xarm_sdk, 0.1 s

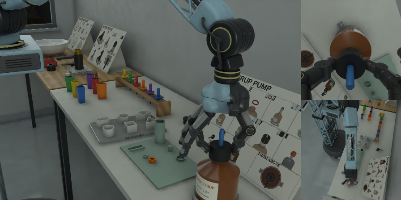R 516 -682 180, 1 1 -100, -87 49 0, 48, tips 0 -38 175, 30 95 176, 0 34 178, -30 95 176. Camera 40 -1246 576, 41 84 -36, 90 -44 0
arm.set_servo_cartesian([515.6, -681.9, 179.7, -179.9, 0.5, -119.5])
arm.set_gripper_position(269)
arm.move_thumb(0.0, -37.8, 175.3)
arm.move_index(30.3, 94.8, 176.2)
arm.move_middle(0.0, 33.8, 177.8)
arm.move_ring(-30.3, 95.0, 176.0)

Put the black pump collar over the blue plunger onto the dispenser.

arm.set_servo_cartesian([514.9, -681.7, 178.4, -179.9, 0.5, -143.0])
arm.set_gripper_position(186)
arm.move_thumb(0.0, -22.7, 171.8)
arm.move_index(30.3, 94.5, 176.3)
arm.move_middle(0.0, 11.6, 171.7)
arm.move_ring(-30.3, 94.6, 176.2)
